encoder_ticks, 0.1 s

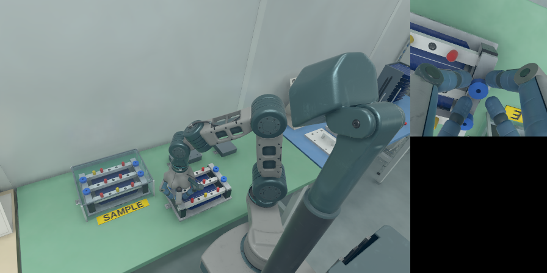R joints 34 -85 7 124 0 48 -12, 392 148 93, 0 1 -100, 45 89 1, 33, tips 0 -26 157, 26 0 157, 0 26 157, -26 0 157. Torso joints 548. Base. Camera -150 453 921, 62 -45 -64, -52 -85 10
2432,1085,2128,3461,2046,2599,1911,33,0,-26,157,26,0,157,0,26,157,-26,0,157,548,0,0,2048

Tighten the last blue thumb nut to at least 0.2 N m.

2428,1091,2130,3456,2045,2609,1558,33,0,-26,157,26,0,157,0,27,157,-25,0,157,548,0,0,2048
